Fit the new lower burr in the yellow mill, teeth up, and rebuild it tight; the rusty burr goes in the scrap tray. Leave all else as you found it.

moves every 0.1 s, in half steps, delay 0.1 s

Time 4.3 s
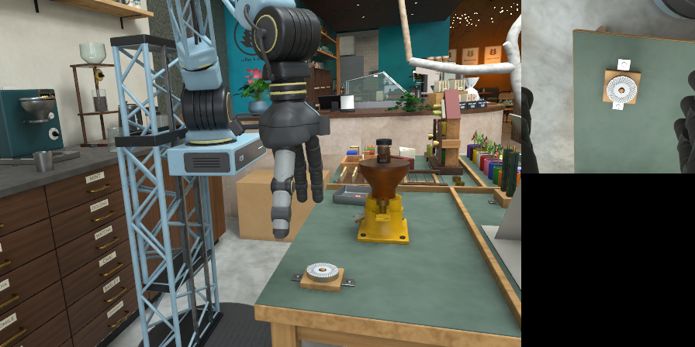C512 R509546405500600500528500596152t500408676i530590678m500590678r470590678e457404478

hold
R507486507500514500500t500503500i500497500m500497500r500497500
R519468520500538500500t500507500i500493500m500493500r500493500
R533458534500560500500t500510500i500490500m500490500r500490500
R540460541500574500500t500510499i500490499m500490499r500490499
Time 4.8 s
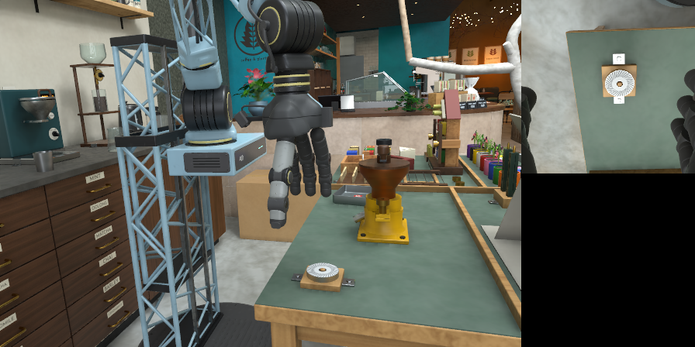C512 R513541409500600500551500586145t500414677i530583679m500583679r470583679e461400484

R540466541502582500500t500509499i500490499m500490499r500490499
R538470539502584500500t500508500i500490500m500490500r500490500
R537472537500584500500t500507500i500490500m500490500r500490500
R535476535500582498500t500507500i500489500m500489500r500489500
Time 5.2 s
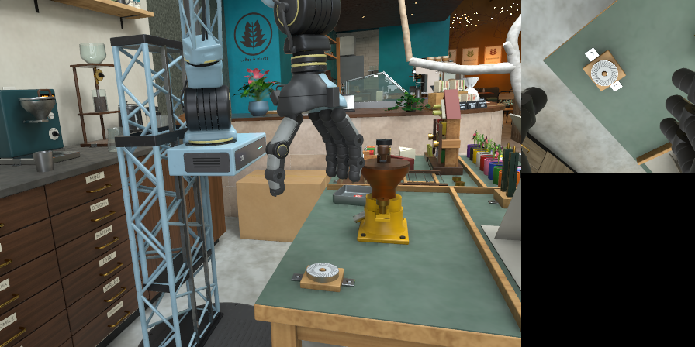C512 R521534418500600500591500541122t500424676i530570678m500570678r470570678e469396494

R533478534502582498500t500507500i500489500m500489500r500489500
R531480532502580498500t500507499i500488500m500488500r500488500
R531482532500578500500t500508499i500488500m500488500r500488500
R531482532500578500500t500509500i500488500m500488500r500488500
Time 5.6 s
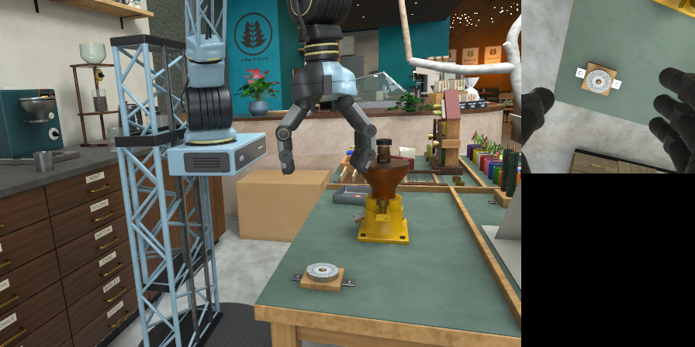C512 R527530424502600500599498489103t500431676i530558678m500558678r470558678e472393500

R528482530500578498500t500509500i500489500m500489500r500489500
R528484528500578498500t500510500i500489500m500489500r500489500
R528484528500576500500t500511500i500488500m500488500r500488500e507494521
R528486528502576500500t500511500i500488500m500488500r500488500
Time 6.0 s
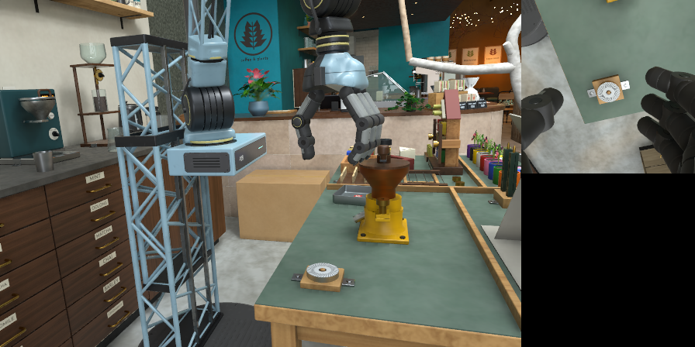C512 R534527430501600498577498437079t500441676i530544678m500544678r470544678e476391507

R524486527500576498500t500510500i500495500m500495500r500495500
R526486529500574498500t500511500i500495500m500495500r500495500
R528484530500574500500t500511500
R528486526500576500500t500512500
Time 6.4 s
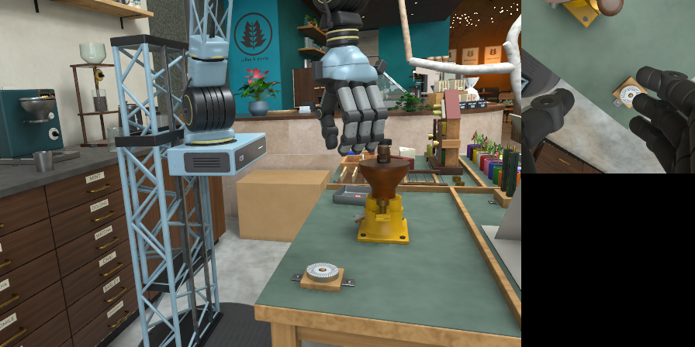C512 R539524436501600498532497405059t500453676i530536678m500536678r470536678e478390512

R530486528500574500500t500506499i500496499m500496499r500496499
R528486530500574500500t500501500i500499500m500499500r500499500
R528486528500574500500t500502500
R530486530500574500500t500506499i500498500m500498500r500498500
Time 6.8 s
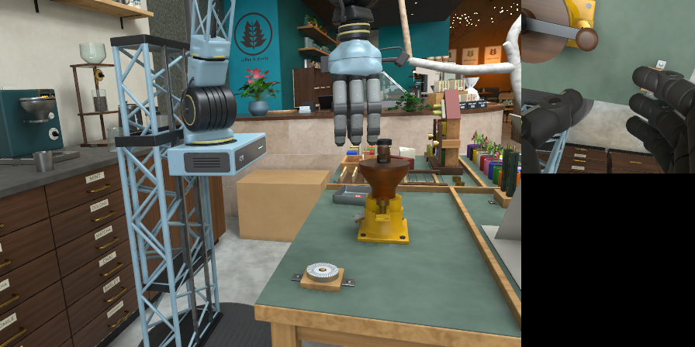C512 R546520443499600497470497405049t500461676i530533678m500533678r470533678e481389517

R530486530500574500500t500518496i500492498m500492498r500492498
R530486530498572500500t500502500i500501500m500501500r500501500
R530486530498572500500
R533486534500572500500t500493502
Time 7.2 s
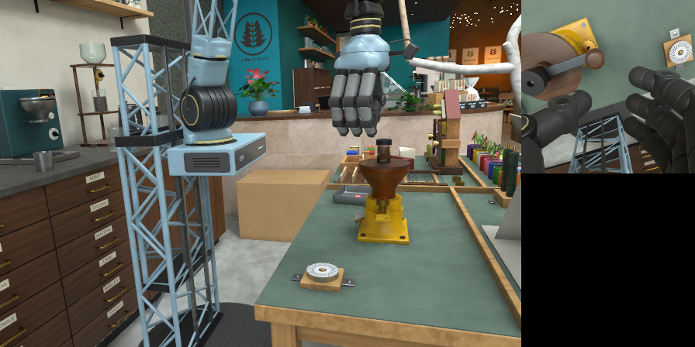C512 R552517450497600497425496433040t500468675i530532678m500532678r470532677e483389521

R535488535500572500500
R539490537500572500500
R540488541500572500500
R540494541500568500500
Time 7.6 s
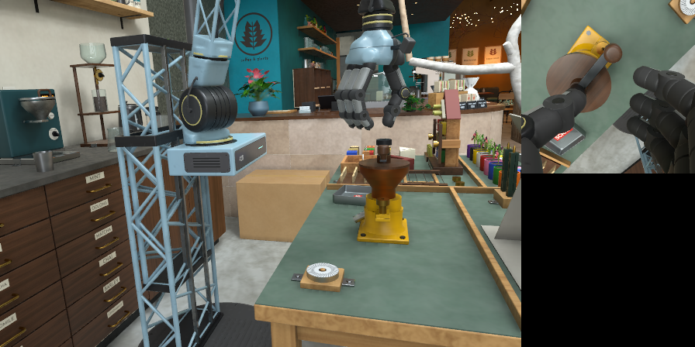C512 R559515457496600499403496475046t500464676i530534678m500534678r470534678e485389523

R540506541502562500500
R530512530502544500500e513504494
R514506514
R500498502500504500500
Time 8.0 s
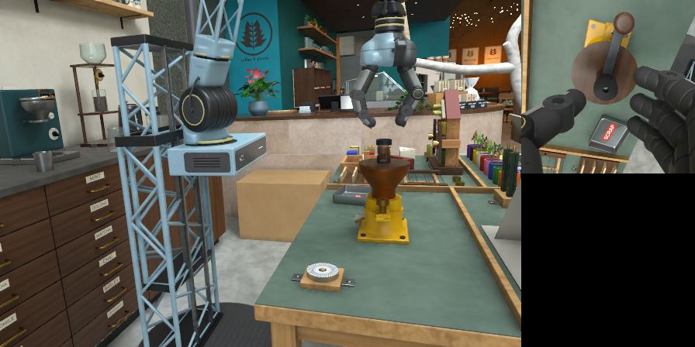C512 R567516464496600500401496513046t500464676i530534678m500534678r470534678e489390524

hold
hold
R501508504
R500520512
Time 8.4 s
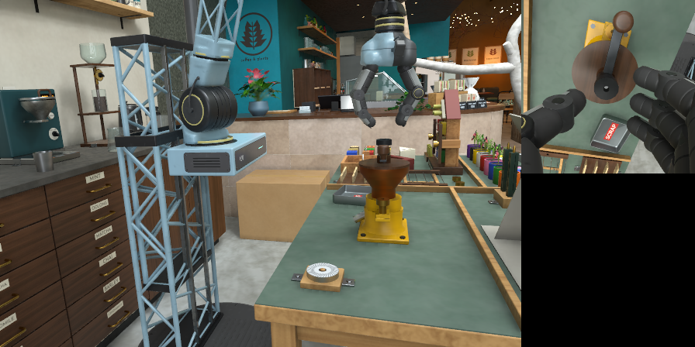C512 R566516464496600501401496513046t500464676i530534678m500534678r470534678e489390524

R502536512
R501546506
R500546500
R500536500
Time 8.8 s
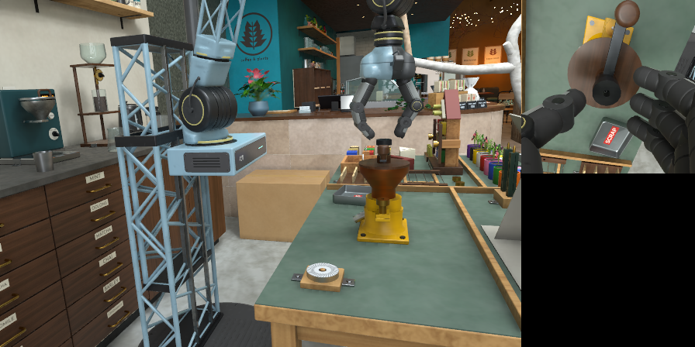C512 R567525466496600501401495513046t500464676i530534678m500534678r470534678e492391522

R500520500
hold
hold
Rt500501500
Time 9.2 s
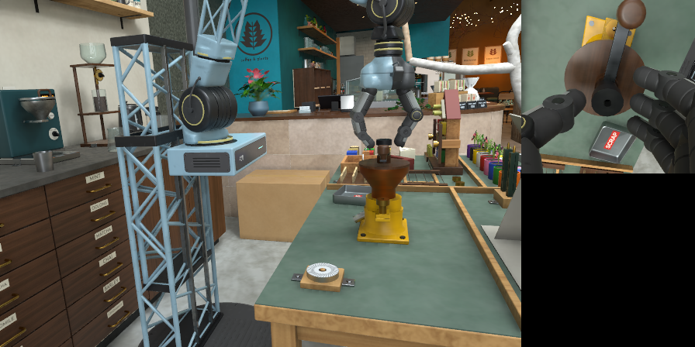C512 R567528466496600501401496513046t500464676i530534678m500534678r470534678e493391521

Rt500504500i500497500m500497500r500497500
R500502500t500507500i500493500m500493500r500493500
R500502500500498500500t500510500i500490500m500490500r500490500
Rt500507500i500493500m500493500r500493500
R500500500500498500500t500507498i500497499m500497499r500497499
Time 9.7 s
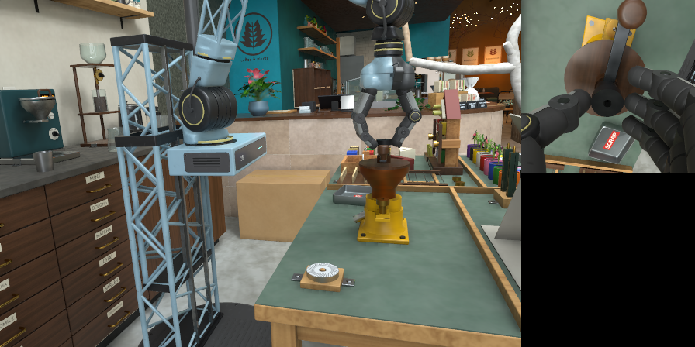C512 R567528466496600501401496512030t500472676i530525678m500526678r470525678e493391521

R498500500500496500500t500515495i500495498m500494498r500495498
R498500500500494500500t500524490i500490496m500489496r500490496
R498498500500490500500t500524490i500490497m500488496r500490497
R496498501500478500500t500525490i500491498m500485496r500491498
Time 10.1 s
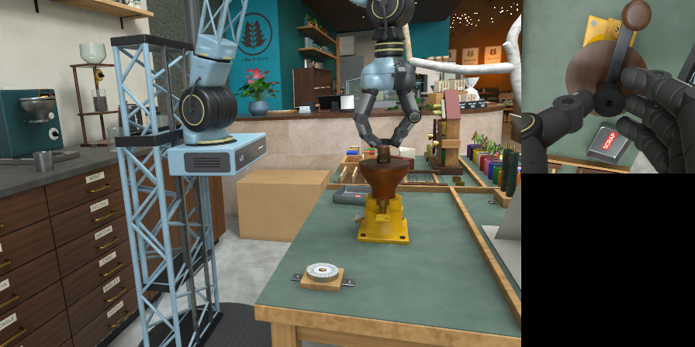C512 R567528466496600500400496509027t500475675i530519675m500526677r470519675e493392521

R494498503500464500500m500484495
R494498503500444500500m500483496
R494498503500426500500m500482495
R492498501500416500500t500522491i500499500r500499500
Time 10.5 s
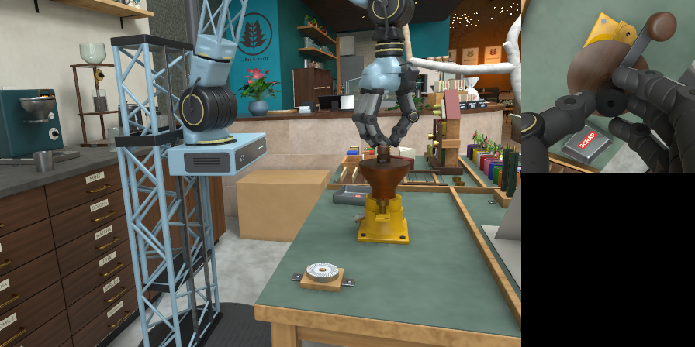C512 R567528466496600499403496477026t500477675i530512674m500527678r470512674e493391520

R492498501500414500500m500481494
R494498501500414500500t500521491
R494498501500414500500
R494498499500414500500t500520492r500501500
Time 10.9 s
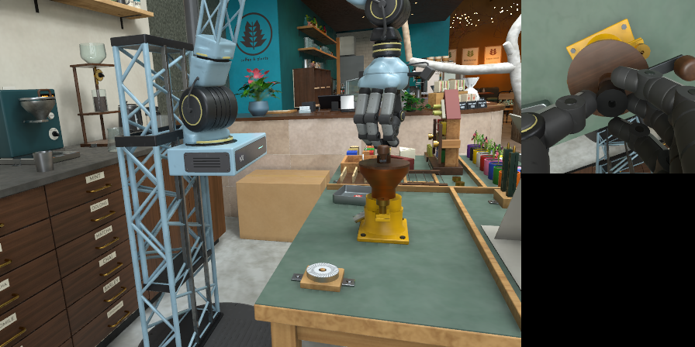C512 R567528467497600496441495419026t500478675i530511674m500528678r470511674e490391520

R494498499500414500500t500520492i500499500m500479494r500499500e481498491
R496498499502414500500
R495498497502414500500t500519493r500499500
R498498498500414500500t500518493i500501500m500480494r500501500
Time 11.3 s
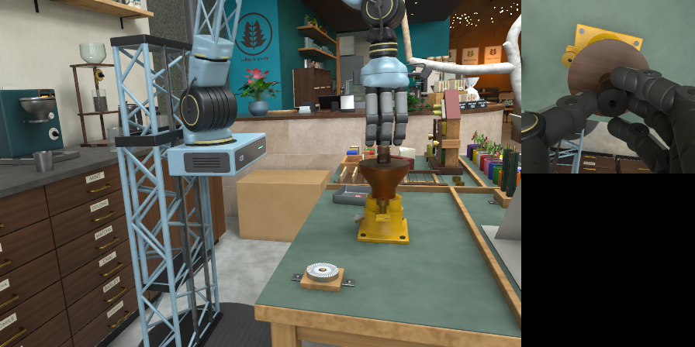C512 R566528467500600496500496400026t500478675i530511674m500528678r470511674e487390518

R498498498500414500500t500516494i500502501r500502501
R498498498502416500500t500514495i500503501m500483496
R500498498502418500500t500513495m500482495r500503501
R500498498502418500500t500512496i500502501
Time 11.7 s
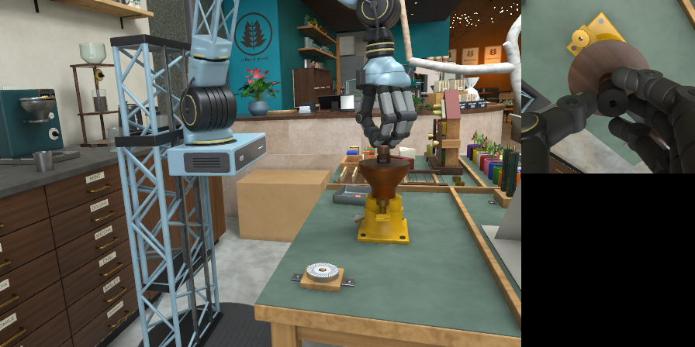C512 R566528466502600496552496415027t500478675i530513675m500529679r470512675e485390517

R500500500500418500500t500511496i500502501r500503501
R500500500500420500500i500502501m500483495e487502482
R500498502500420500500
R502500502502418500500t500510496
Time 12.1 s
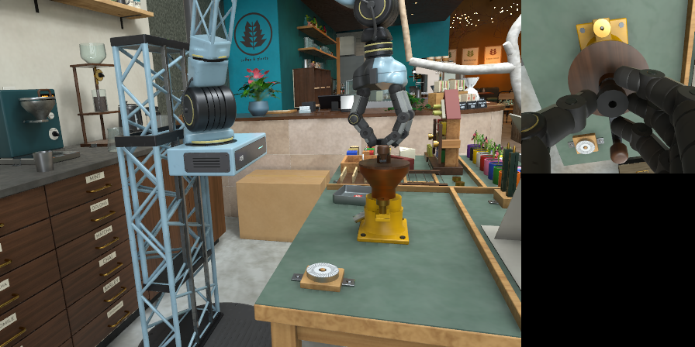C512 R566528466504600498591495459027t500478675i530515676m500528679r470515675e482390515

R502500502500416502500
R502500502500414502500
R500500502500414500500t500512496m500483495r500499500
R501500504502414500500t500514495i500499500m500482495
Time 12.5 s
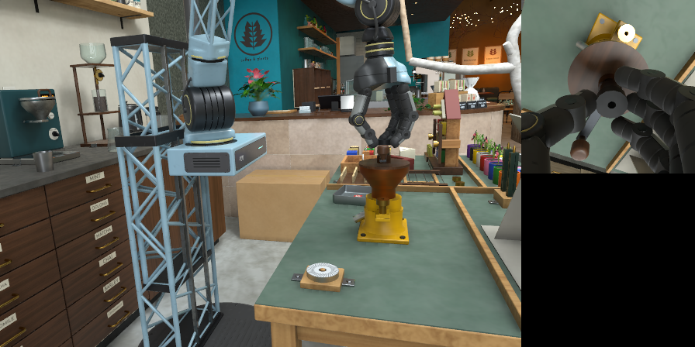C512 R566528465504600501596496527027t500477675i530515676m500528678r470515676e480391510

R501500504500414502500
R501500504500416502500e490508469
R501500506500416500500t500513495m500483495
R501500506502414500500
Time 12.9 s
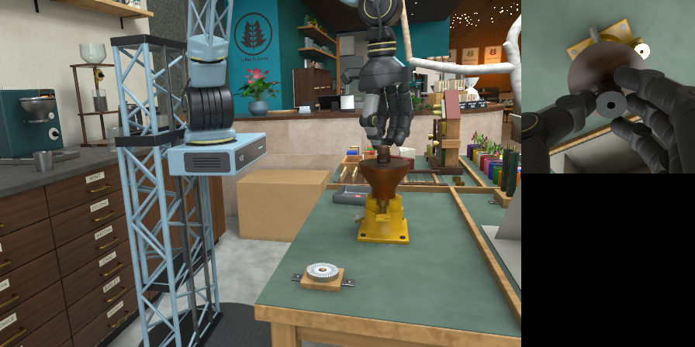C512 R566528465503600503568496573027t500477676i530514676m500527678r470514675e479392506

R501500506500414502500t500512496i500501500m500484495r500501500
R499500506500414502500m500485496
R499500506500414500500t500513496
R499500506500414500500t500514495
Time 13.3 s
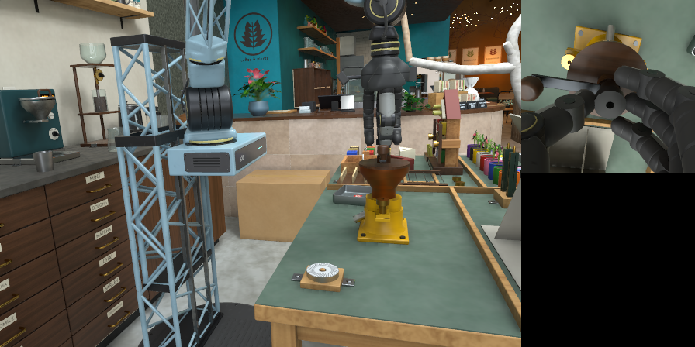C512 R567527465501600504503496600027t500475676i530515676m500526678r470515675e476395498

R499500506500416502500e487516461
R497500505502440502500
R497502505502474502500
hold
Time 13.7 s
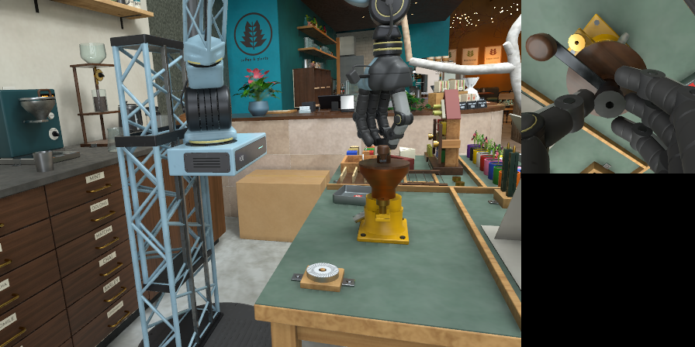C512 R567527465499600504461496592027t500475676i530515676m500526679r470515676e474397492

hold
R497500505500502500500t500513496m500488496
R498500502500504500500t500506498m500494498
Rt500499500m500499500
R498500502500508500500i500501500m500501500r500501500
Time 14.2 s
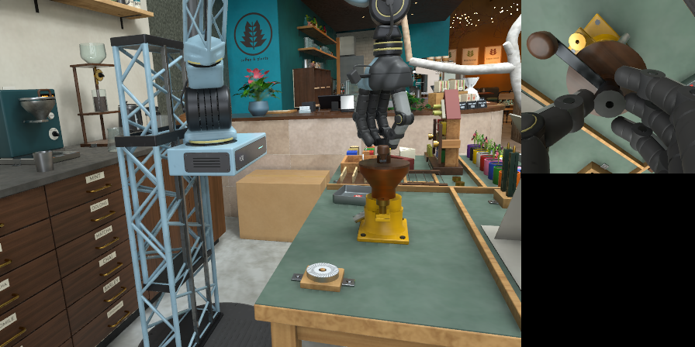C512 R567527465499600504462496593028t500475676i530515676m500526679r470515676e474397492

R498500502500524500500t500499500
R498500502500542500500i500502500m500501500r500502500
R498500500500562502500t500499500i500503500m500502500r500503500
R498500500500576500500t500495500i500508501m500505500r500508501
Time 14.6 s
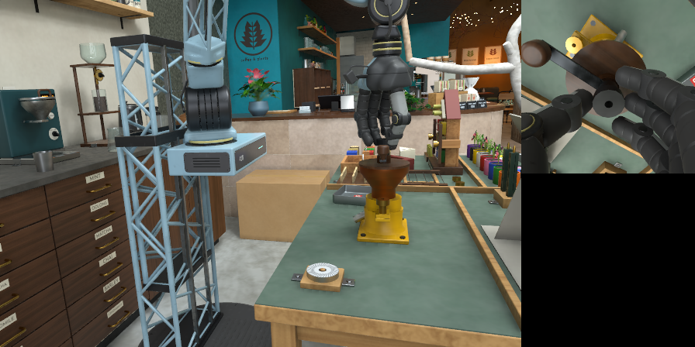C512 R567527465500600504483496599032t500472676i530516676m500528679r470517676e475396496

R498500500500584500500t500491499i500513501m500508499r500513501
R498498502500584500500i500513502r500513502
R498498502500584500500t500495499i500510501m500503499r500510501
R500498500500584500500i500506501m500499500r500505501
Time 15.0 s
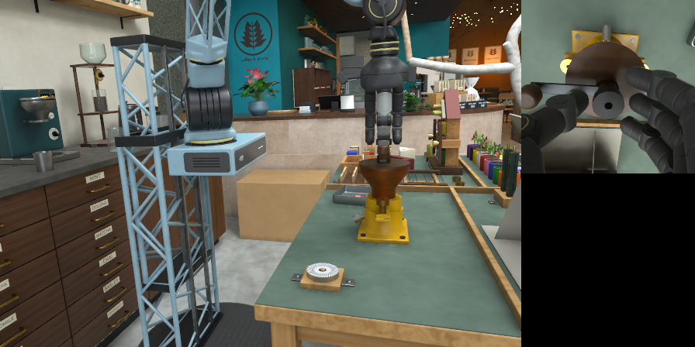C512 R566527465502600504543496590046t500465676i530529677m500535678r470529677e478393503

R498500500500584500500m500499500r500503501
R498500500500584500500
R500500502500586500500
R500500502500586500500
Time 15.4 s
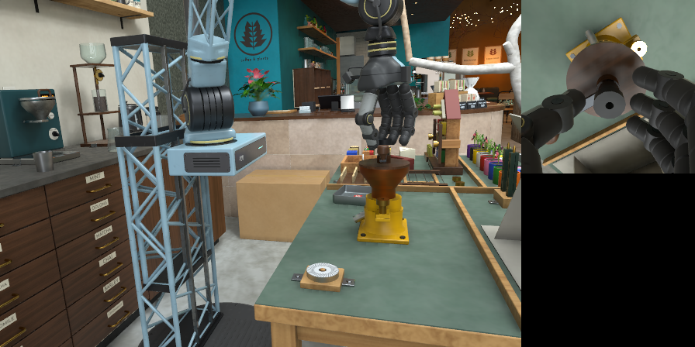C512 R566527465503600502584496554047t500464675i530533678m500534678r470533678e479392507

R500500502500584500500
R498498502500584500500
R500500502500584500500e504496516
R500500502500584500500
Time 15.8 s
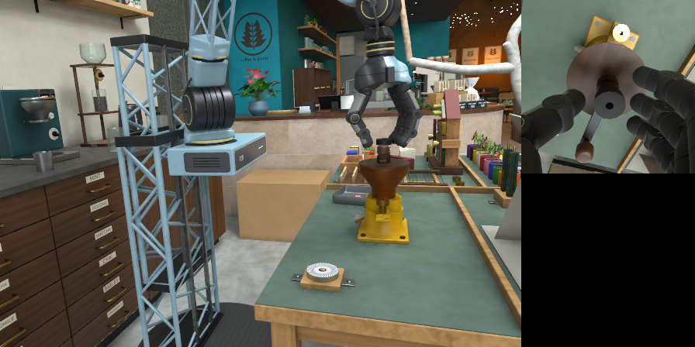C512 R566527466504600500599496486047t500464675i530533678m500534678r470533678e482391513

R500500500500582500500
R500498502500580500500
R502500502500580500500
R502500500500582500500
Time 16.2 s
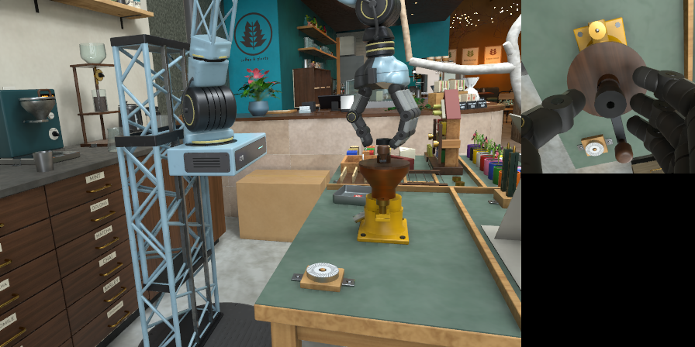C512 R566527466503600498573496432047t500464675i530533678m500534678r470533678e484390516

R502500500500582500500
R500500502498580500500
R500500502498580500500
R502500502500582500500
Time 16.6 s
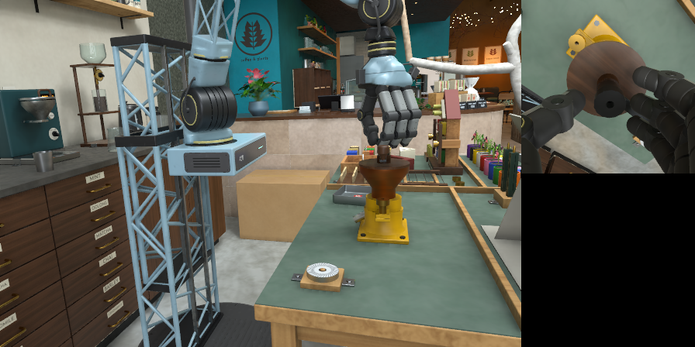C512 R566527466501600496522496402047t500464675i530533678m500534678r470533678e486390519

R502500500500584500500e510502499
R502500500500586500500
R500500498500586500500
R502500500500584500500
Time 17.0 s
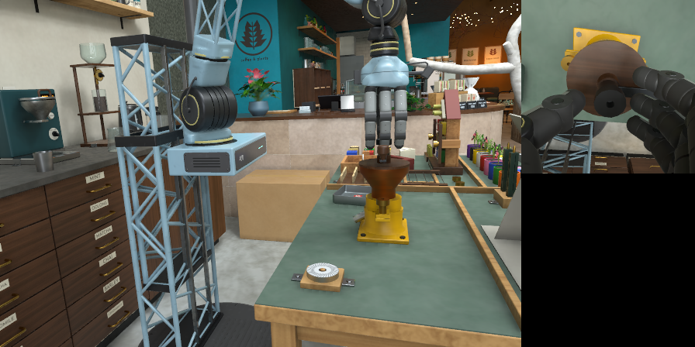C512 R567527466498600496460496408047t500464675i530533678m500534678r470533678e489391519

R502500500500584500500
R502500498500584500500
R500500498500584500500
R500500500500584500500
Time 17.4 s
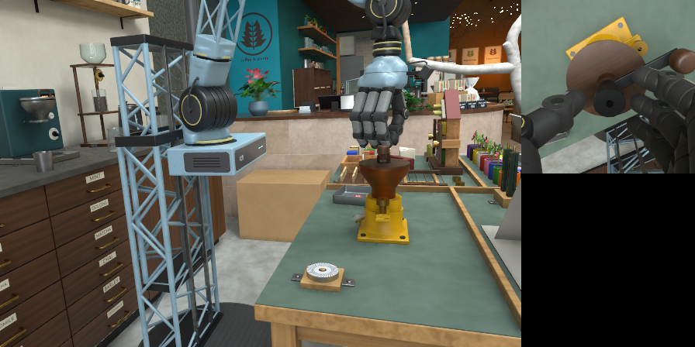C512 R567527466496600498414496449047t500464675i530533678m500534678r470533678e492391520

R500500500500584500500
R500500500500584500500
R500500498500560500500
R500500498500526500500
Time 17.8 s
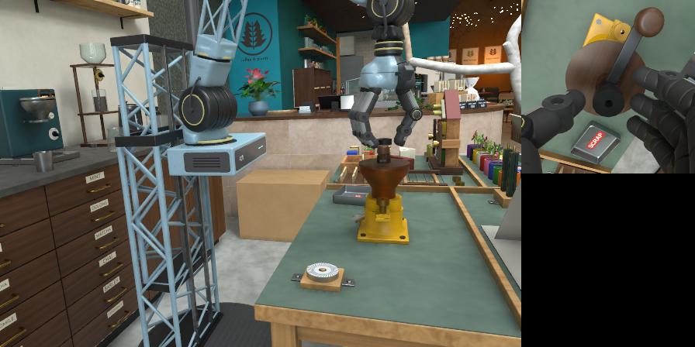C512 R567527466496600500400496502047t500464675i530533678m500534678r470533678e493391521

R500500500
hold
Rr500499500
Rt500503500i500496500m500496500r500496500
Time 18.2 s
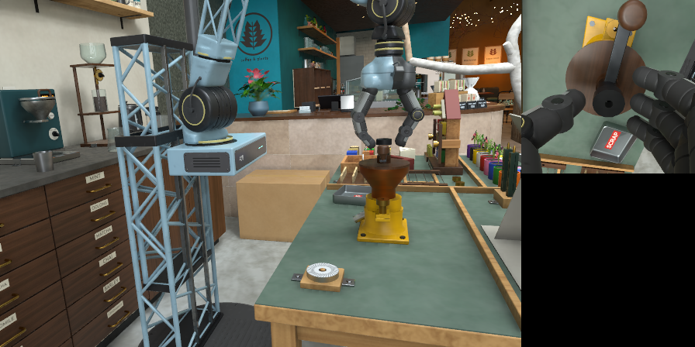C512 R567527466496600501401496513047t500464675i530533678m500534678r470533678e494391522

Rt500507500i500493500m500493500r500492500
R500500500500498500500t500510500i500490500m500490500r500490500
Rt500511500i500496500m500490500r500495500
R500500500500496500500t500504500i500496500m500495500r500495500
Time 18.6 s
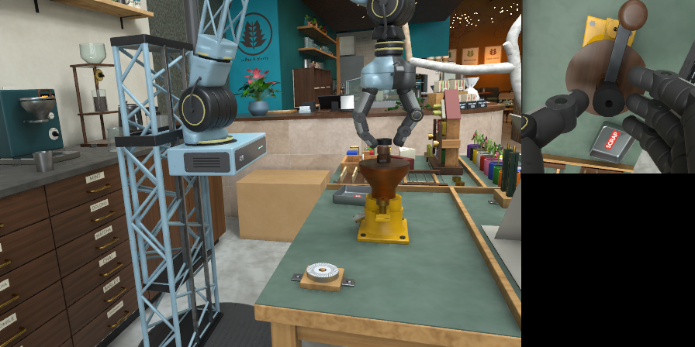C512 R567527466496600501401496512032t500471675i530526678m500527678r470525678e494391521

R500500500500496500500t500499500i500499500m500499500r500499500
R500500500500492500500t500506498i500496499m500495498r500496499
R500500500500484500500t500514495i500493498m500492497r500493497
R500500500500462500500t500519493i500491497m500489496r500491496e491500493
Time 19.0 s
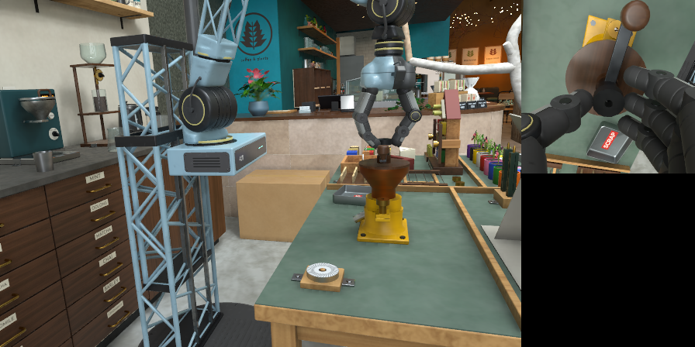C512 R567527466496600501400496507029t500473675i530523677m500526678r470522678e494391521

R500500500500434500500t500517494r500493498
R498498500500418500500i500495499m500486496r500495499
R496498501500414500500t500515495m500485496
R496498501500412500500
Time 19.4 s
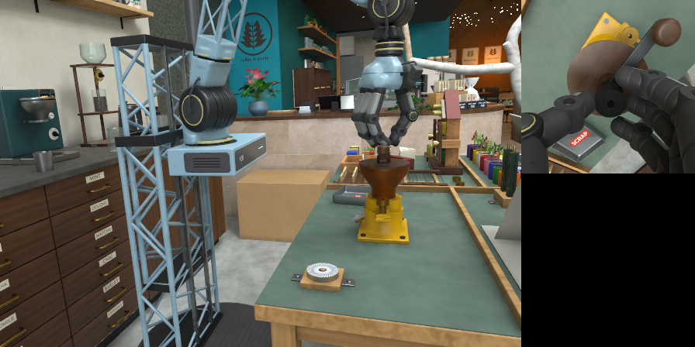C512 R567528466496600499408496460027t500477675i530515675m500527678r470514675e492391520

R496498501500412500500t500515495i500499500m500484496r500499500
R496498501500412500500t500516494i500499500r500499500
R498498498500412498500m500483495
R498498498500414498500
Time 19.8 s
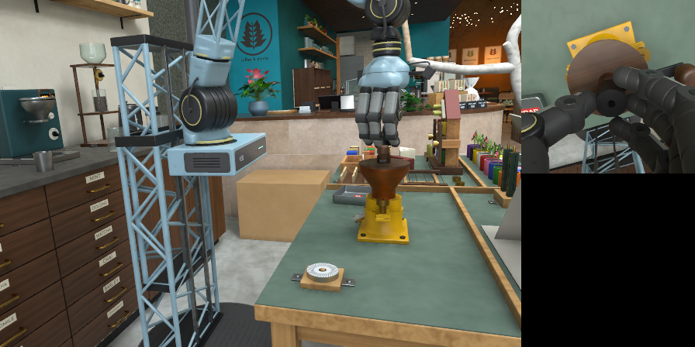C512 R567528466497600497444495417027t500477675i530513675m500527679r470512675e490391520

R498498498500416500500t500514495m500483495e482498488
R498498498500418500500t500513496
R499498496502418500500t500512496i500501501m500483496r500500501
R500498498500416500500m500484496r500501501
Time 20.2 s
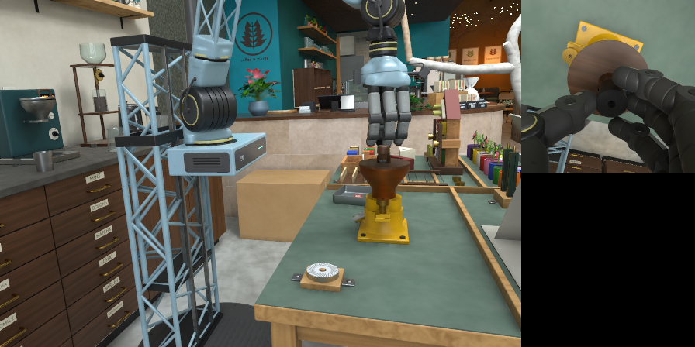C512 R566527466500600495510495401027t500477675i530513675m500527679r470512675e486390518

R500500498500416500500t500511496i500501501m500485496
R500498498500418500500t500509497i500502501m500488497r500502501
R502500498502418500500t500507498i500503501m500489497r500503501
R502500500502418500500t500506498r500503501
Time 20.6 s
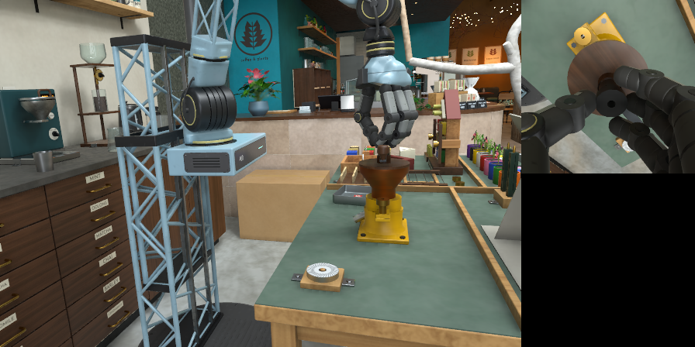C512 R566527466503600496566496425027t500476675i530515676m500527679r470513676e484390516

R502500500500418500500t500505499m500490498r500503501
R502500500500418500500i500502500m500489497
R502500500500416500500t500506498i500501500m500489497e487504478
R500500500500416500500
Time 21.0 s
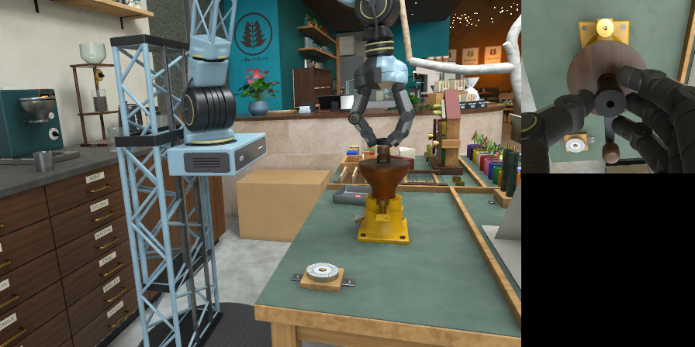C512 R566527465504600499597496476028t500475676i530517677m500527679r470516677e481391513

R500500502500416500500
R500500502502414500500
R500500502502414502500t500508497m500489497r500499500
R502500502500414500500t500509497i500499500m500488497
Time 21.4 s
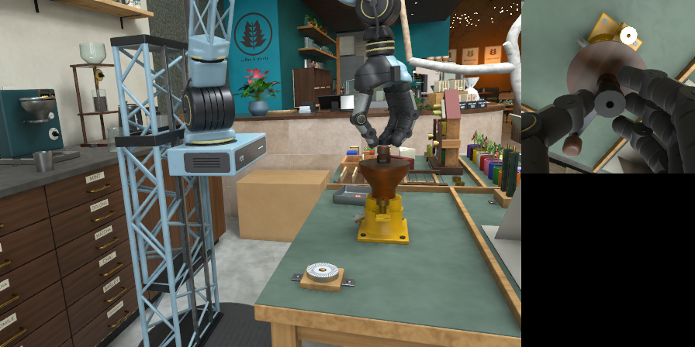C512 R566527465504600501595496530028t500475676i530517677m500526679r470516677e480391510

R502500502500412500500t500510497
R500500502500412500500
R500500502500414500500e487510465
R500500502500414500500
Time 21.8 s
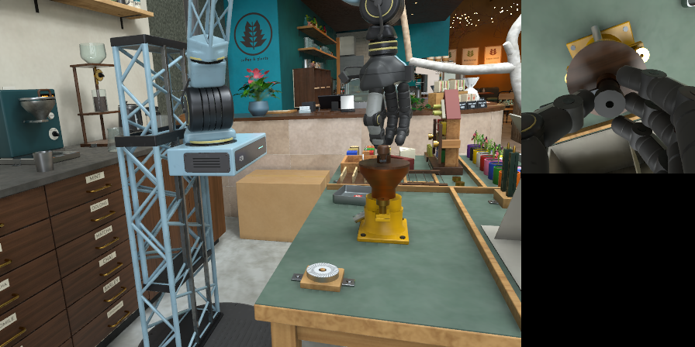C512 R567527465502600503551496586028t500475676i530517677m500526679r470516677e477393503

R500500502500414502500
R500500502500414502500t500508497i500501500m500490497
R501500504500412500500t500507498m500491497r500501500
R500500502500420500500
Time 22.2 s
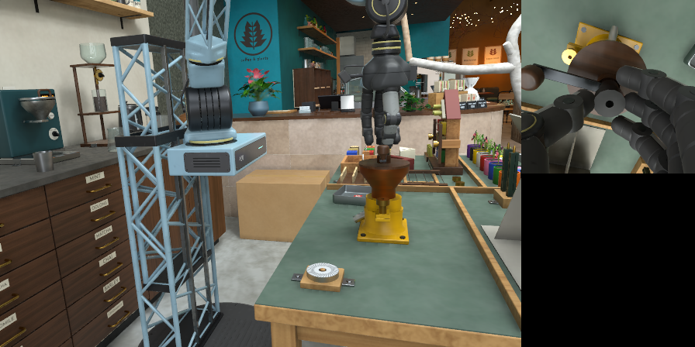C512 R567527465500600504490496599028t500475676i530517677m500526679r470516677e475396496

R498500502500452500500m500491497
Rt500509497m500490497
R498500502t500510497i500499500m500489497r500499500
hold
